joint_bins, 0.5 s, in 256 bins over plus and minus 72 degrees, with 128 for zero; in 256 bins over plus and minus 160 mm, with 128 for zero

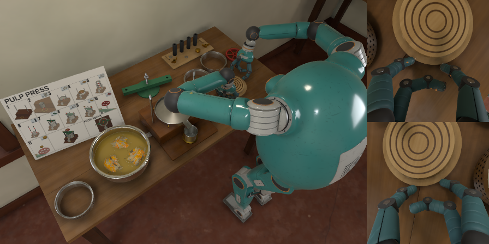R joints 68 53 -61 93 90 -74 34, 458 -143 16, -16 31 -94, 97 24 -8, 19, tips 0 -31 146, 12 32 146, -12 -21 107. L joints 78 46 -82 117 -122 62 -52, 386 14 15, 13 -31 -94, -83 -56 7, 23, tips 0 34 145, 12 -34 146, -12 21 107. Torso joints 452. Base. Camera -193 749 1104, 44 -35 -83, -60 -80 2

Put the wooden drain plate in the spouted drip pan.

128 128 128 129 128 128 129 41 128 128 128 128 128 128 128 128 128 128 127 128 127 128 128 128 20 128 128 128 128 133 130 128 128 128 128 128 128 128
